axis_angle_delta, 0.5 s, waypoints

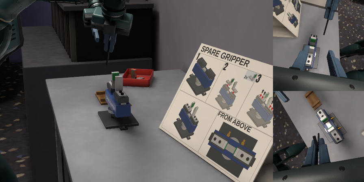R 417 29 263, 0 46 -89, 91 -36 -20, 5. L 435 174 265, 0 -82 -58, -100 1 -1, 42. Base. Camera 144 -1207 541, 27 91 -31, 96 -28 0

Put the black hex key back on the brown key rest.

right position: -2.2 -0.6 0.6; rotation: 0.42 0.56 -0.72 48.2; gripper: 0.0
left position: -1.7 -2.7 0.8; rotation: -1.00 0.02 -0.03 1.0; gripper: 3.1
base: 0.0 0.0 0.0
